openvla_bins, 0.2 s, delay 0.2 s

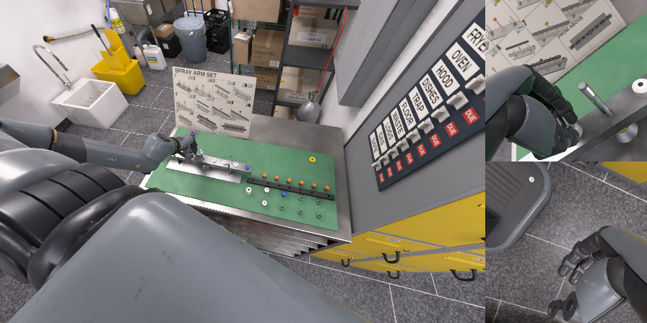R 272 724 624, -40 90 16, 31 -3 95, 32, tips 17 23 124, 26 71 125, 6 71 124, -15 71 121. L -222 -35 774, 2 50 86, -23 84 -49, 5, tips 17 -36 123, 24 -57 124, 6 -58 125, -13 -40 63. Base. Head 31 57. Camera 1619, 0 -54 -84

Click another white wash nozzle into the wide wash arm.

128 128 128 128 128 128 83 128 128 128 128 128 128 128 128 128 128 128 128 128 131 132 128 128 128 0 128 128 128 128 128 128 128 128 128 128 128 128 128 128 128 128 128
